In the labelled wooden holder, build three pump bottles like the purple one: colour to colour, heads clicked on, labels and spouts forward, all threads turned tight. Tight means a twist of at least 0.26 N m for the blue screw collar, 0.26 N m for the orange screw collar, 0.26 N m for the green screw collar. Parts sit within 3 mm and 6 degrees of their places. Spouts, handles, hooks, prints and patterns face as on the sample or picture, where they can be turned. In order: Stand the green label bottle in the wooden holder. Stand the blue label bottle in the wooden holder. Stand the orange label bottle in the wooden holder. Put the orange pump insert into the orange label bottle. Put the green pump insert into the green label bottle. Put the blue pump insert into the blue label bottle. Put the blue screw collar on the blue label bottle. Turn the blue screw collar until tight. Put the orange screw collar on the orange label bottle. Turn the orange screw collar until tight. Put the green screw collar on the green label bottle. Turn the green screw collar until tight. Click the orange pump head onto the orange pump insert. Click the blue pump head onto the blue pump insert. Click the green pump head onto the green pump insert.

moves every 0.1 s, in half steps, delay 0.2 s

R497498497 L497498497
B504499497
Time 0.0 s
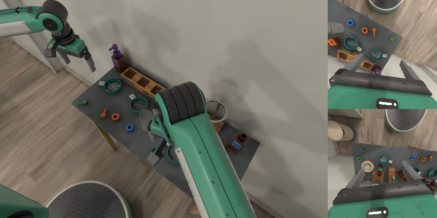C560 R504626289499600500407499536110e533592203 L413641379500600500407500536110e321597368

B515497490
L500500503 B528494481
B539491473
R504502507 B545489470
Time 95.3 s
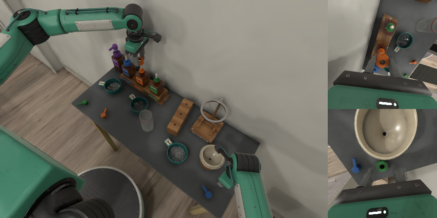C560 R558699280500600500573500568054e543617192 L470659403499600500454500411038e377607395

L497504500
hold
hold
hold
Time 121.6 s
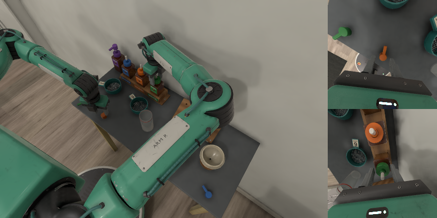C560 R488675388501600500545499589048e527599306 L422698357500600500598500483042e341630399

R499498499500398500500
R499498499500396500500
R500498497500396500500
R499498499500398500500e499504501
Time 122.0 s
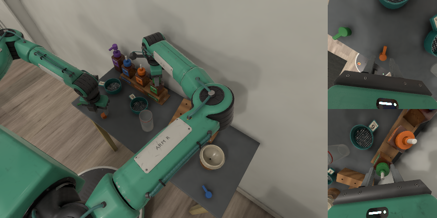C560 R489675388500600501469500595048e528602305 L422698357500600500598500483042e341630399

R499498499499398499500
R499498499500398497500
R500498497500398500500
R500498497500398500500
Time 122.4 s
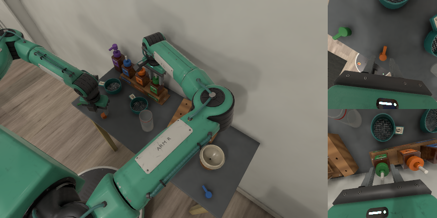C560 R489675388500600500411500546048e529603305 L422698357500600500598500483042e341630399

R500498497500404500500
R500498497500440500500
R499498499500486500488
R499498499500540500500
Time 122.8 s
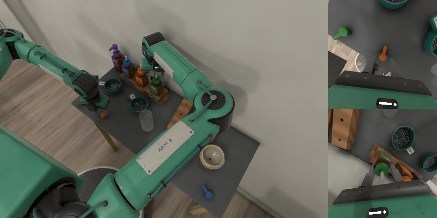C560 R489675388500600500403500476048e529606305 L422698357500600500598500483042e341630399

R499498499500582500500e494492506
R500498497500600500500
R500500497500604500500
R500500497500604500500
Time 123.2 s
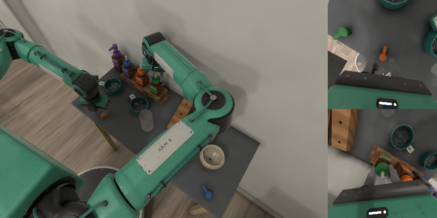C560 R489675388500600500403500523038e529604305 L422698357500600500598500483042e341630399

R500500497500602500500e494488503
R500500497500602500500
R497498497500604500500
R497498497500604500500
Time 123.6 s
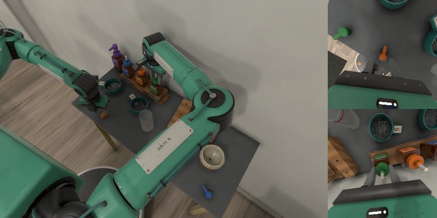C560 R489676388500600501439499580038e528602305 L422698357500600500598500483042e341630399

R500498497499602501500
R500498497499602501500
R499498496500602500500e493486504
R497498497500604500500
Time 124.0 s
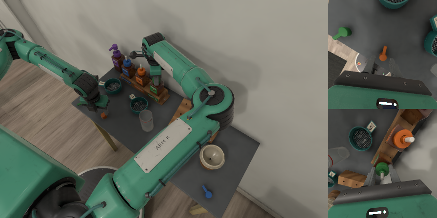C560 R489676388500600501513499599038e528601305 L422698357500600500598500483042e341630399

R497498497499596501500
R499498496499558501500
R499498496499520501500
hold
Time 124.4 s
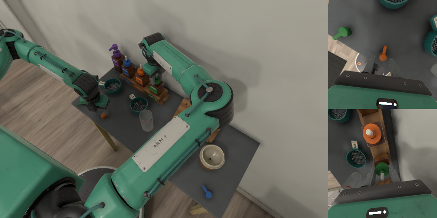C560 R489676388500600501575499566038e527598306 L422698357500600500598500483042e341630399

hold
R500498497500456500510
R500498497499412499500
R500500497499398499500
